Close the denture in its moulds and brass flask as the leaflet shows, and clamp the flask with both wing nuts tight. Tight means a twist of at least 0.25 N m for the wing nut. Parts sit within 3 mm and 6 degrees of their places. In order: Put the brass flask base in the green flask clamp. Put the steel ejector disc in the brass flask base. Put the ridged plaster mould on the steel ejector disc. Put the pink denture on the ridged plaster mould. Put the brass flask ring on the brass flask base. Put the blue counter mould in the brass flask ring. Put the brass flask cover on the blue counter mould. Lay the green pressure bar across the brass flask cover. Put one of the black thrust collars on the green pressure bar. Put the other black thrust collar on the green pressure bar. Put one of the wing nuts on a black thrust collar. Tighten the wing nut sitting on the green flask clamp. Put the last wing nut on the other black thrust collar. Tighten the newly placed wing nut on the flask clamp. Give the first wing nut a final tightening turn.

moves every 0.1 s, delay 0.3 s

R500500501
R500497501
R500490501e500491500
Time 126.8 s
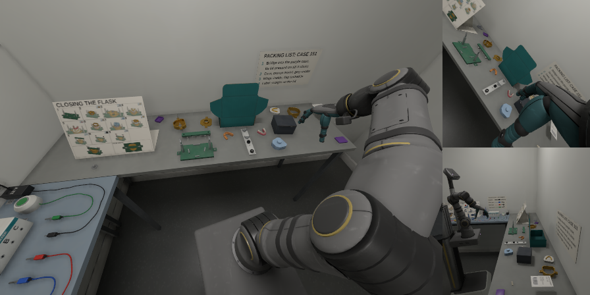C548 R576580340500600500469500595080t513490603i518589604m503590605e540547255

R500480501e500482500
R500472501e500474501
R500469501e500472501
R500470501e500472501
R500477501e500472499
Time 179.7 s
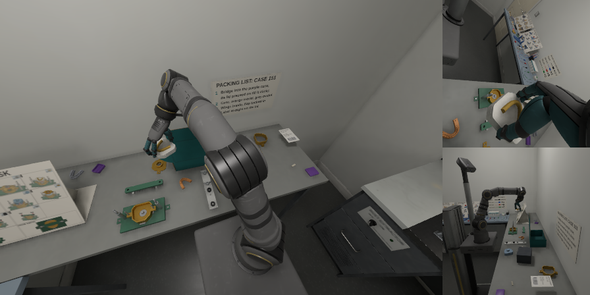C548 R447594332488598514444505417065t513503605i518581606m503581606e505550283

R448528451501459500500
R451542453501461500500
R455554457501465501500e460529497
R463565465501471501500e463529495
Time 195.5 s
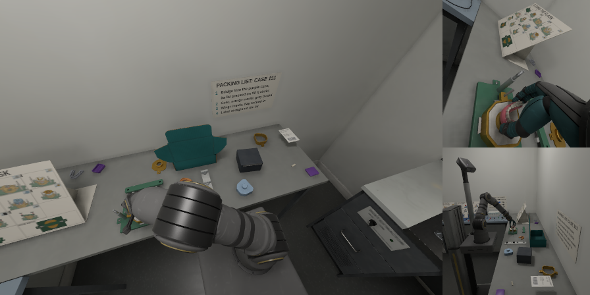C548 R411658301500600501410500544044t513511605i518566605m503568605e488558266

R502501502496501502500
R502501501496501502500
R501501501496501502500
R502501501496500501500
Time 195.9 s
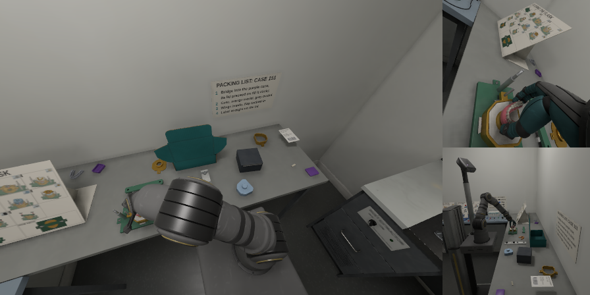C548 R411658301499600498410500544044t512511605i518566605m503568605e488558269

R502501501495500501500
R502501501495500501500
R502502501496501501500
R501504501496501501500
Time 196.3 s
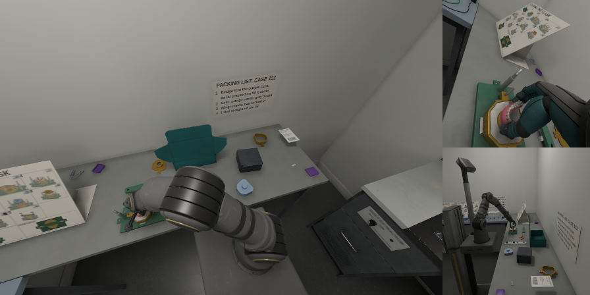C548 R411659301497600494411500545044t512511605i518566605m503568605e489557273

R501505501t502511499
R500506501
R501505501
R501505500
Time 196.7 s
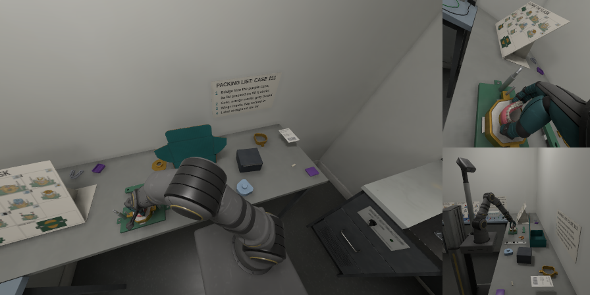C548 R412660301496599490411502546044t512511605i518566605m503568605e490557278

Rm502496499
hold
hold
hold
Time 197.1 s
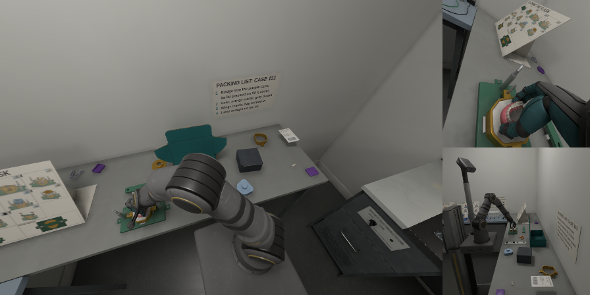C548 R411662301496599489411502546044t513511605i518566605m503569605e489558280

Rt500506500i499497500m501497500
Rt500499500i500499500m500499500
Ri500501500m500501500
Rt500498500i500502500m500502500
Rt500498500i500502500m500503500
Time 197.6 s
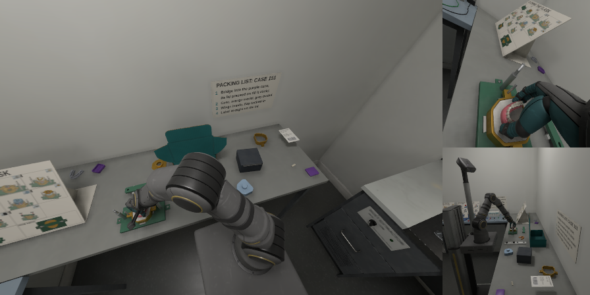C548 R412662301496599489411502546045t513510605i518567605m503569605e489558280

Rt500497500i499503500m500504500
Rt500492500i499510500m501510501
R500500501t500493500i499511500m501511501
Ri500506500m501511501
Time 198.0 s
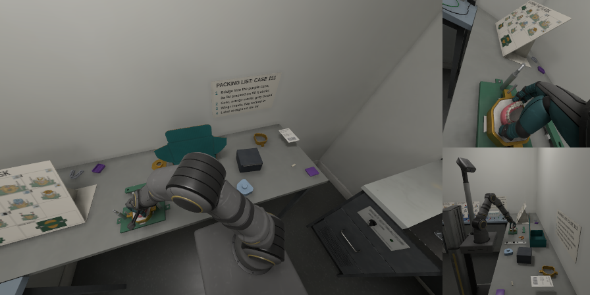C548 R412662301496599489411502546050t512508605i518569605m503571605e489558280

Rm501509500
R501494501500500500500
R501482502i500499500
R501464501m499500500
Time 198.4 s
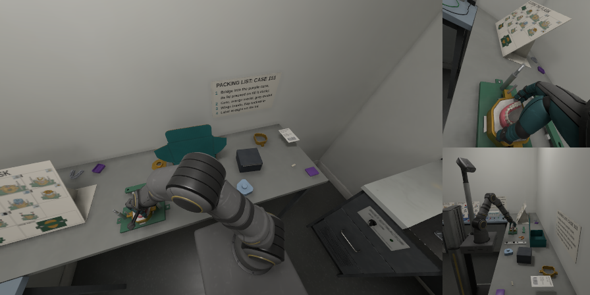C548 R411662301496599489411501546065t512501605i517578605m504580605e489558280

R501448501m499495500
R501442501m499494500e520485463
R501448501e519488472
R501462501
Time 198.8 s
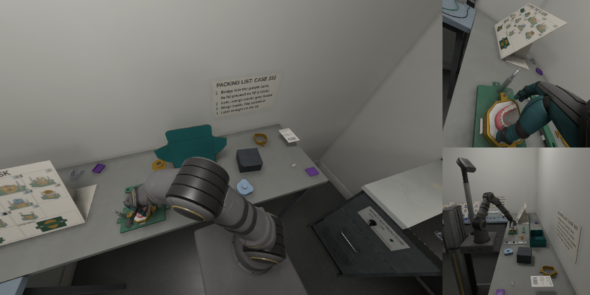C548 R412653301496599489411501545067t512501605i518578605m504582605e492555273

R501479501
hold
hold
R501499501
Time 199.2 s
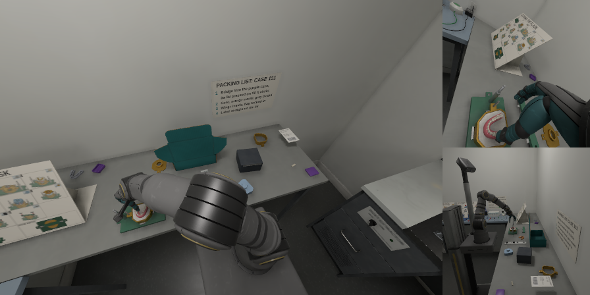C548 R412639301496599489411501546065t512501605i518578605m503578605e497552266

hold
R503499502t500497500i500504500m500504500
R512500508501498500500t500491499i500509499m500509500
R525502516502496500500t500489499i500510499m500511500
R542504527503493499500i500507499
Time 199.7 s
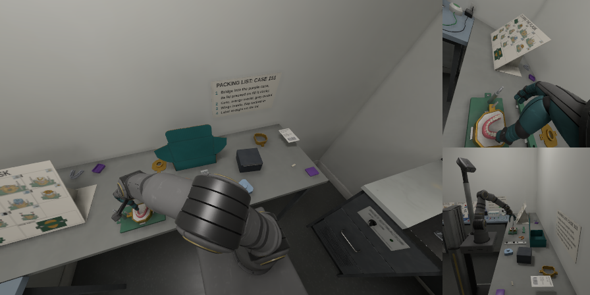C548 R412639301496599489411501546066t512500605i518579606m503579605e498552265

R555505536504491499500
R564506541504490499500
R568507543505489499500
R570507544505489498500
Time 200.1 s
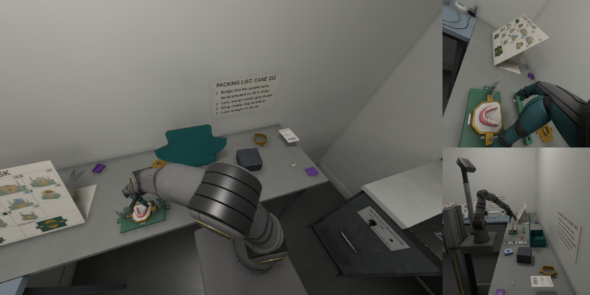C548 R422640308497600492408501540080t512489603i518589604m503589605e504549271

R570507544506489498500
R569507543505489498500
R565507541505489498500
R554506534504491498500
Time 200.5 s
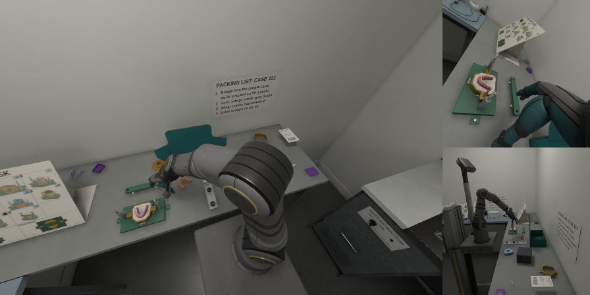C548 R444642322499600497404500529080t512489603i518589604m503590605e514546276

R541505526503493499500
R525503516502496499500
R513501508
hold
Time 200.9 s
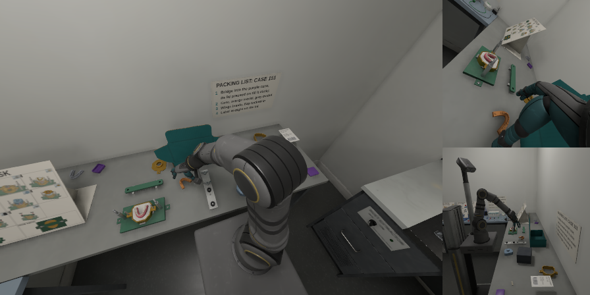C548 R462644333500600502402500519080t512489603i518589604m503590605e517546278

hold
hold
hold
B500497500
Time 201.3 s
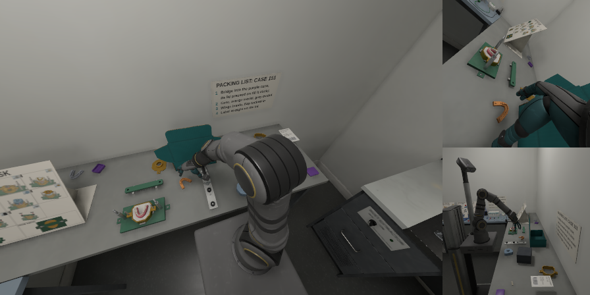C548 R466644335501600503402500517080t512489603i518589604m503590605e518546279

B500488500
B500474500
B500460501
B500448501
B499440501
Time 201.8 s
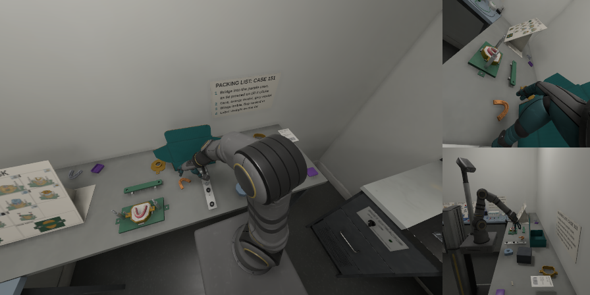C548 R466644335501600503402501517080t512489603i518589604m503590605e519546280

B499435501
B499434501
B500435501
R500500501 B500440501
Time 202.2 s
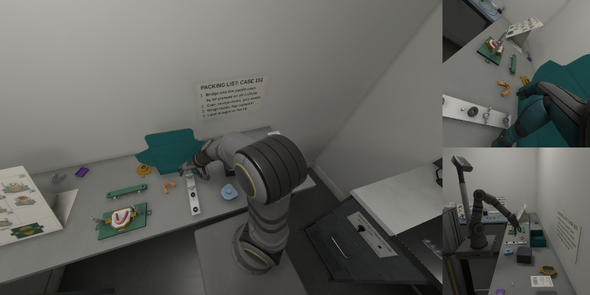C548 R466644335501600503402501517080t512489603i518589604m503590605e518546279

B500448501
B500460501
B500473500
B500487500
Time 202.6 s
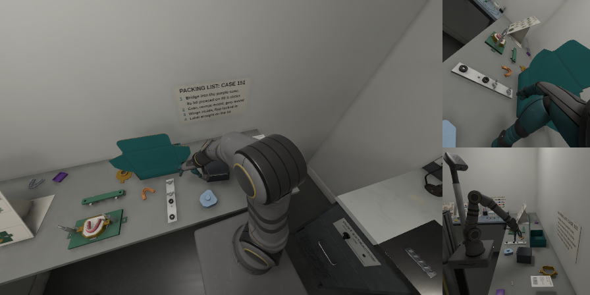C548 R465644335501600503402500517080t512489603i518589604m503590605e517546279

hold
hold
hold
hold
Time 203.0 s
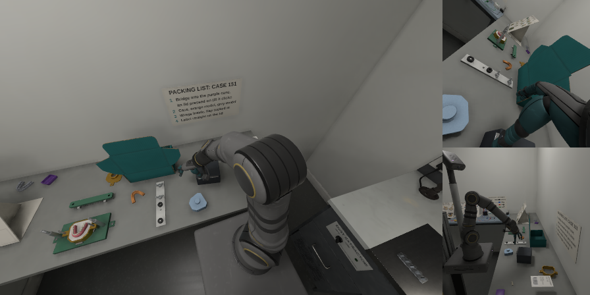C548 R465644335501600503402500517080t512489603i518589604m503590605e517546279

R508501511501499500500
R516502523501497500500
R527503540502495500500
R535504552503494500500
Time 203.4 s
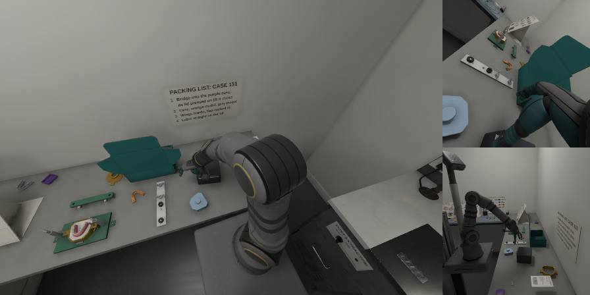C548 R466644335501600503401500517080t512489603i518589604m503590605e517546279

R541505561504493500500
R544505565504492500500
R546505567504492500500
R546506567504492500500
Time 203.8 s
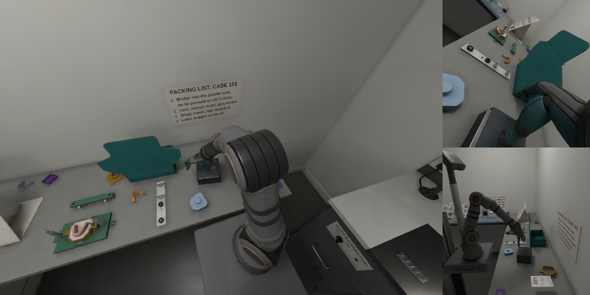C548 R475646350501600506401500511080t512489603i518589604m503590605e512549288

R546506566504492500500
R546506566505492500500e503539552
R546506566505492500500
R546506566505492500500
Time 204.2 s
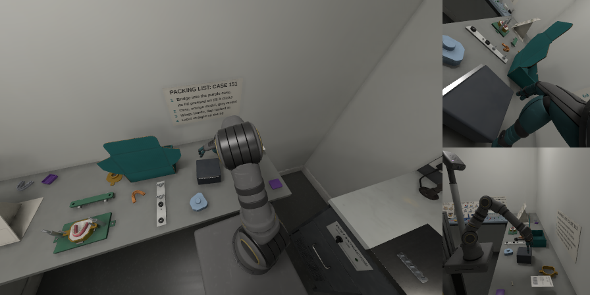C548 R490647371500600510400500502080t512489603i518589604m503590605e509558304

R544507563505492500500
R540510557504493501500
R528517540
R516523522502498501500
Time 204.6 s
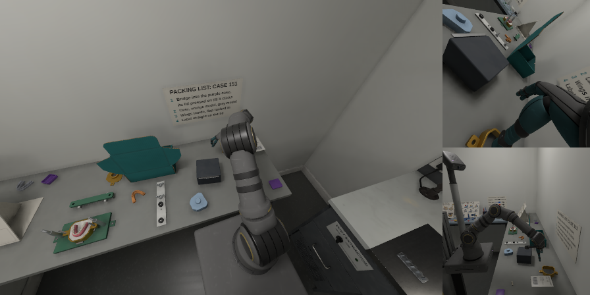C548 R504649392499599514400500493080t512489603i518589604m503590605e514573320

R505519509
hold
R500503501
hold
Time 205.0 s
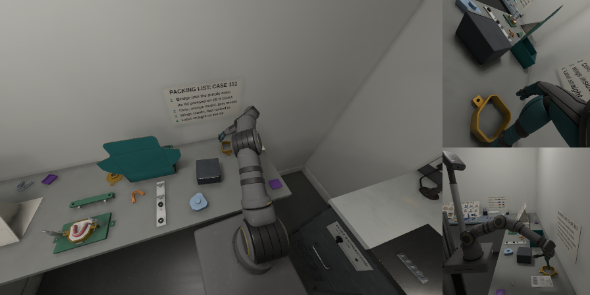C548 R512655402498599516401499488080t512489603i518589604m503590605e521585328

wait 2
R500500500
hold
R500500499
hold
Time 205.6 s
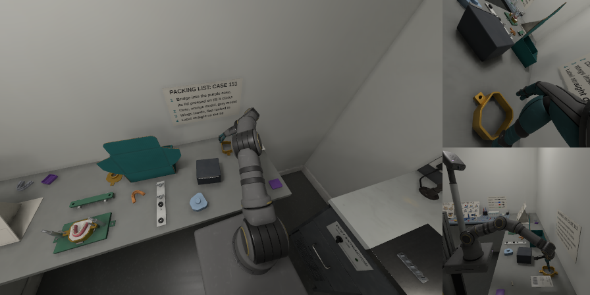C548 R512656402498599517401499489080t512489603i518589604m503590605e521586328

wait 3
R499508500
R499517500501500499500
R498524500
R499526500
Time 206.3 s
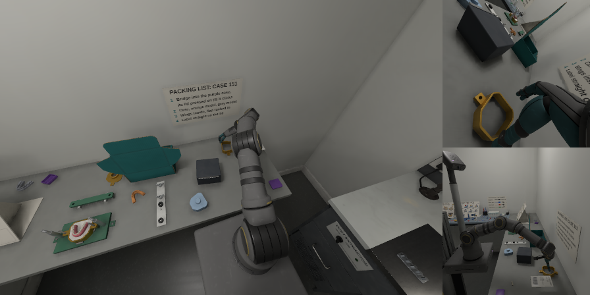C548 R511657402498599517401500489080t512489603i518589604m503590605e521586328

R499523500
R500519500
R500512500
hold
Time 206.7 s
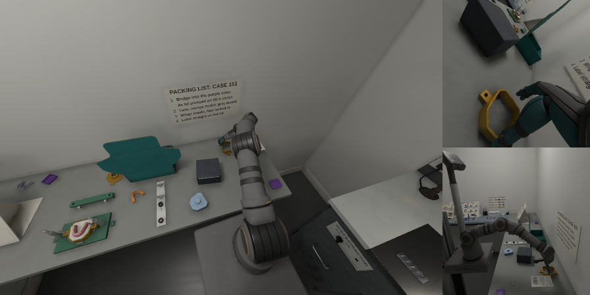C548 R511664402498598518401500488080t512489603i518589604m503590605e520589329

hold
hold
hold
Rt500510501i500495501m500494500
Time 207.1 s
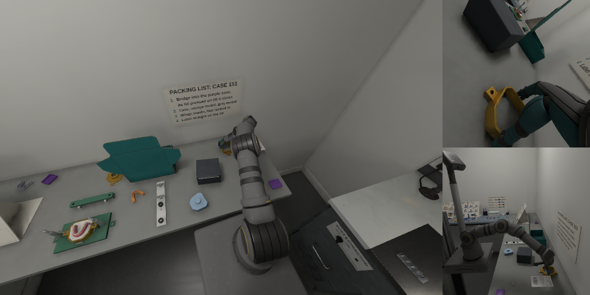C548 R511668402498598518401501489080t512489603i518589604m503590605e521590330

Ri500489501m500489500
Ri500488501m500488500
Rt500507502i500497501m500501500
Rt500519503i500492503m500498501
Rt501531501i499484503m500494501
Rt501533500i499479502m500491500
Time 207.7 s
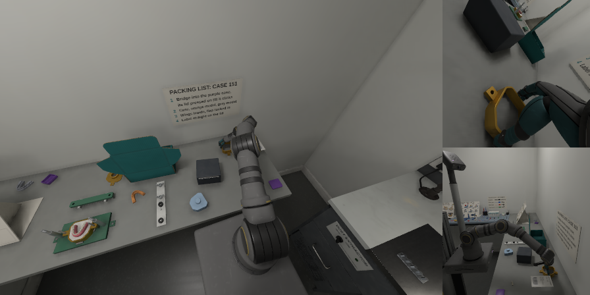C548 R511668402498598518401501489076t513494604i518583605m503583605e521590330

hold
hold
hold
R500493500t502531500e496498499
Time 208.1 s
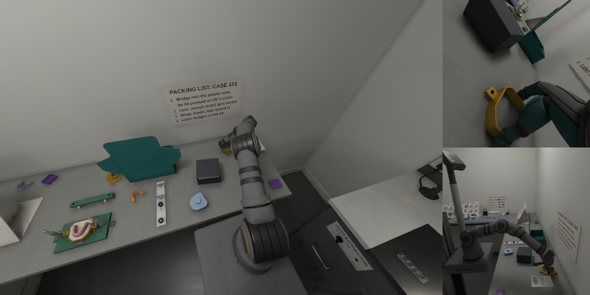C548 R511667402498598518401501489075t512497605i517584605m503584605e521590330

R500481500
R499463499
R498446497500501500500
R496433492500503500500
R492427486500505500500
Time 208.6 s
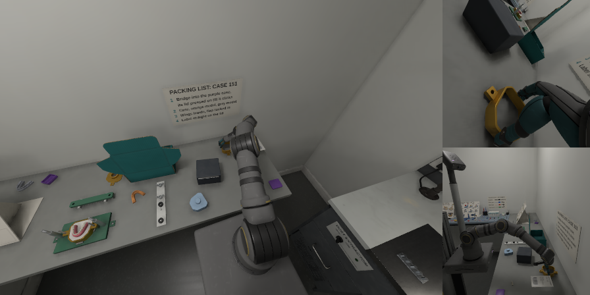C548 R511665402499598518401501489075t512497605i517584605m503584605e520588329

R486427478500508500500e485449465
R480430469500511500500e482446456
R474438460499515500500
R468447451499517501500
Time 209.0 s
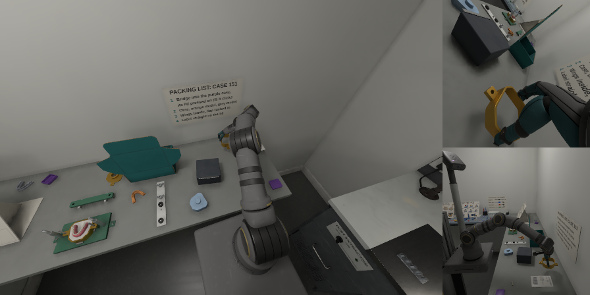C548 R509645399499598518400501492075t513497605i517584605m503584605e517574322

R463459444499520501500
R460470439499522501500
R458480436499523500500
R458488434499523500500
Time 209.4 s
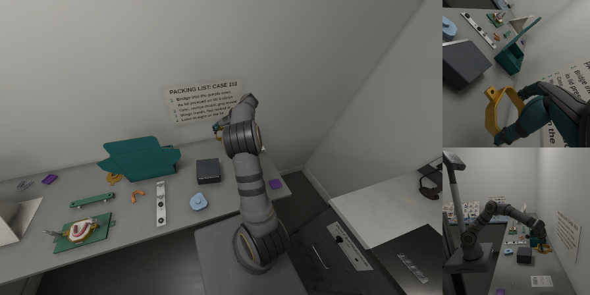C548 R501625387502598518400501508075t513497605i517584605m503584605e512556302

R458493435499523500500
R459496438500522501500
R463496447500520501500
R470496458501516501500
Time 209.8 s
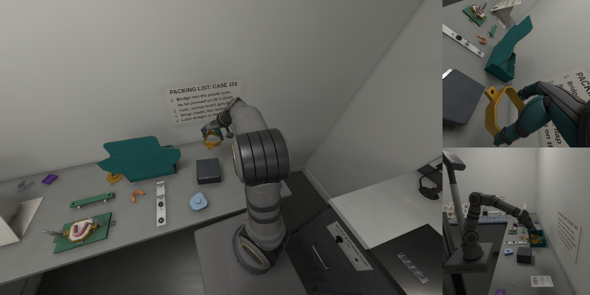C548 R488619367507598516406501533075t513497605i517584605m503584605e523545278

R480497472501511501500
R489498484
Rt500530500
hold
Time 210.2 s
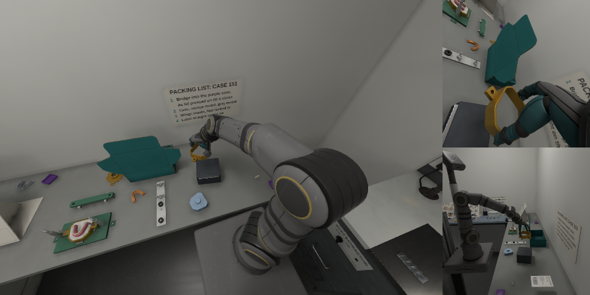C548 R476619350510598515415501553075t513497605i517584605m503584605e534545269

hold
hold
hold
B497504500
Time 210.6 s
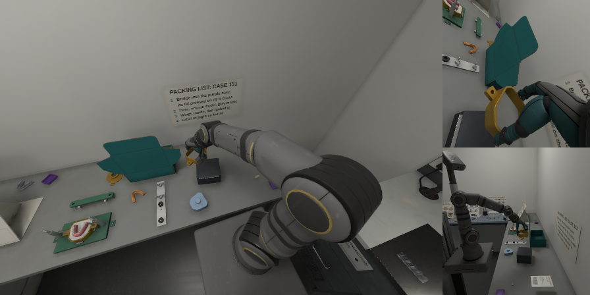C548 R474619347510598515417500556075t512497605i517584605m503584605e534545268

B492512500
B486522500
B480530500
B475538499
B470545499
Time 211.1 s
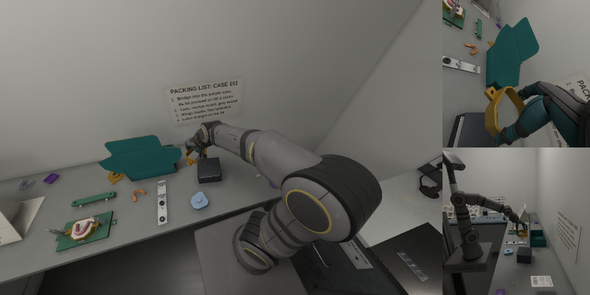C548 R474619347510598515417500555075t512497605i517584605m503584605e534545267

B467551499
B464556500
B461559500
B460561499
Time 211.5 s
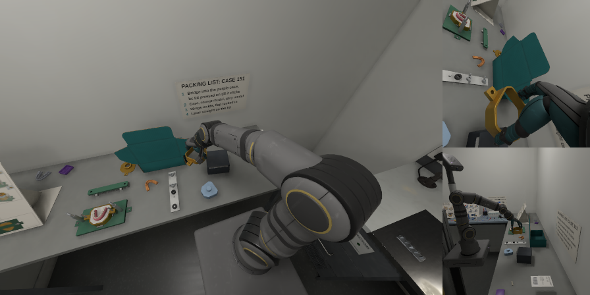C548 R474619347510598515417500555075t512497605i517584605m503584605e534545267

B460561499
B461561499
B462558500
B465554500
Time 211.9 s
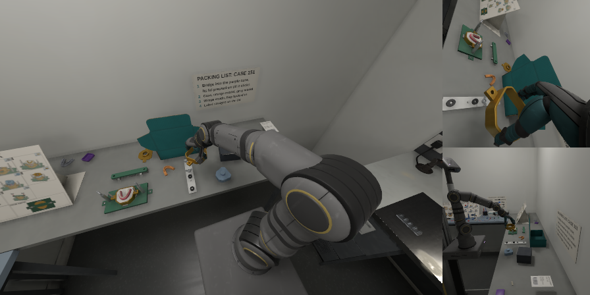C548 R474618347510598515417500555075t512497605i517584605m503584605e534545268

B468548500
B472542499
B477534499
B483526500
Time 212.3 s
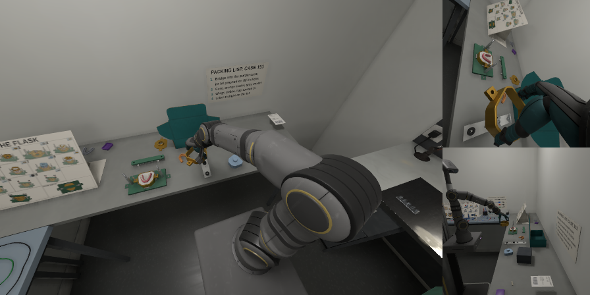C548 R474618347510598515417500556075t512497605i517584605m503584605e535545268

B489517500
hold
hold
hold
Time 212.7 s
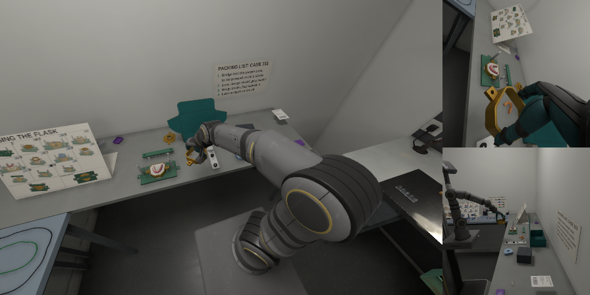C548 R475618348510598515417500556075t512497605i517584605m503584605e535545268

hold
hold
R487499503500505500500t502530500m500490501
R472499507500510500500
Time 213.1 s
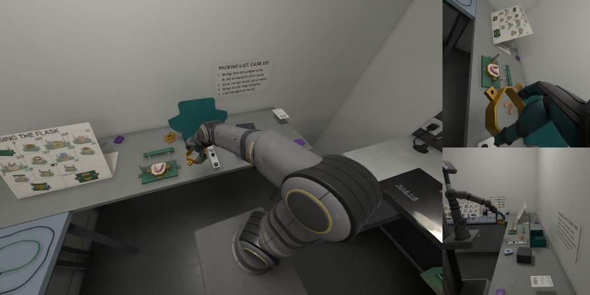C548 R474619347510598515417500556075t512497605i517584605m503584605e534545268

R450499511500517500500
R434499513500522500500
R423499515500526501500
R418500516500528501500
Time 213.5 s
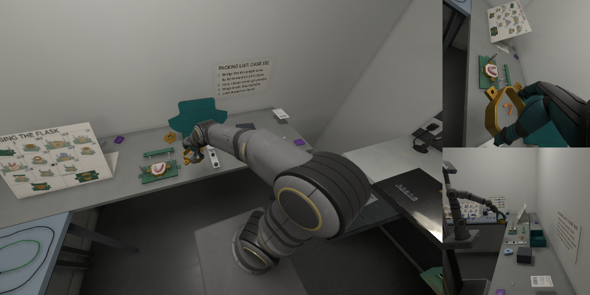C548 R467619349512598514422501563075t513497605i517584605m503584606e529544270

R417503517501528501500
R418510517501528501500e422535527
R424524516501526501500
R433539513501523500500
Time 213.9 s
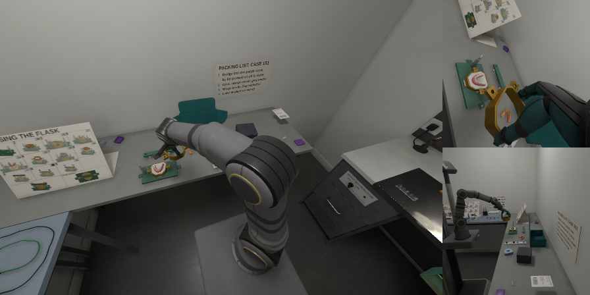C548 R443619354516598508443502582075t513497605i517584605m503584606e510548281

R450554509501517500500
R467562506501511500500
R483558504501506501500
R493547502
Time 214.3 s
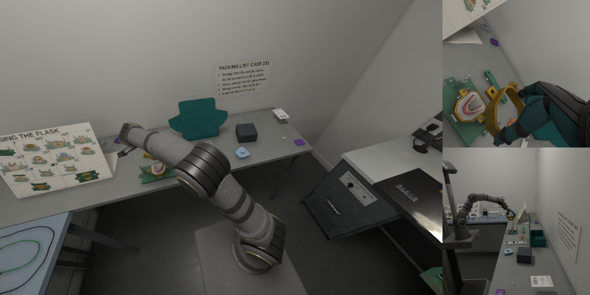C548 R421629358518598504467502594075t513497605i517584605m503584606e486564288

R498529501
Rt500530500
R501504500
hold
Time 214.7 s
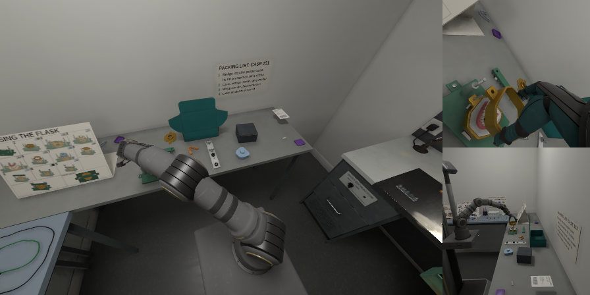C548 R416646359517598504472501596075t513497605i517584605m503584606e479573290

hold
hold
hold
hold
R502497501
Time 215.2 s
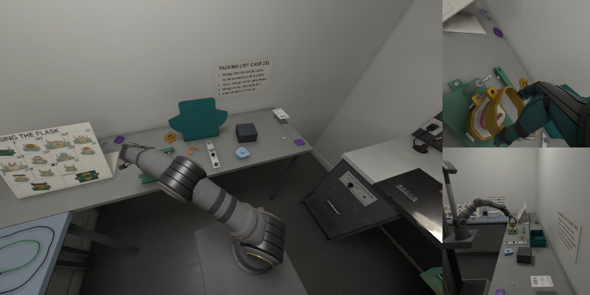C548 R416648359517598504472501596075t513497605i517584605m503584606e478573290

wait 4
R500499500
R499501499500500499500
R499503498500500498500
R499504498
R499505499500500498500
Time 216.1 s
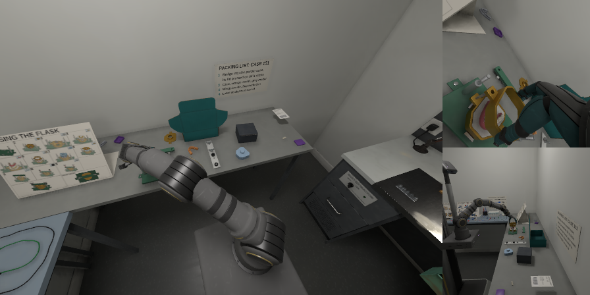C548 R416647359517598504472501596075t513497605i517584605m503584606e478573290

R500505500
R500506500
R501506500t499529500i500479502
R501506500
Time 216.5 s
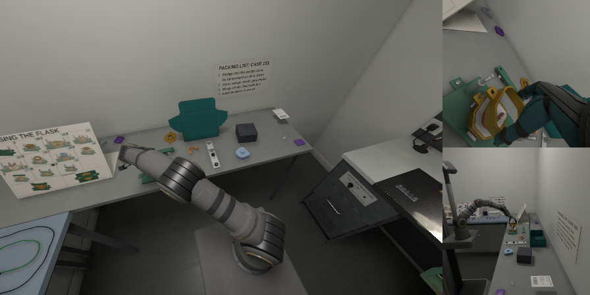C548 R415649359519598504472501596075t513497605i517584605m503584606e477575291

R501506500
R501506500
R501506500
R501506500
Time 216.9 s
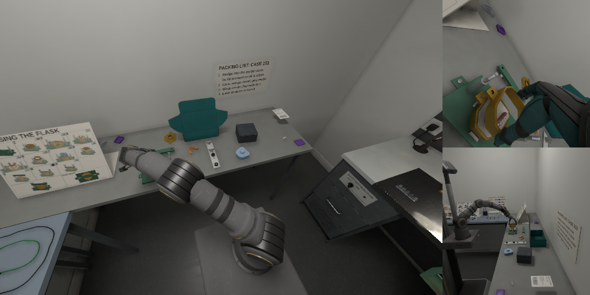C548 R415651359520598504472502596075t512496605i518584605m503584606e476576291

R501506500
R501506500
R501507500
R501507501
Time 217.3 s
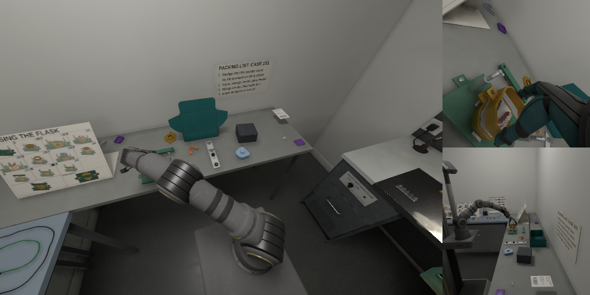C548 R415654359520598504472502596075t512496605i518584605m503584606e476577291

R501506501
R501505500
R501505500
hold
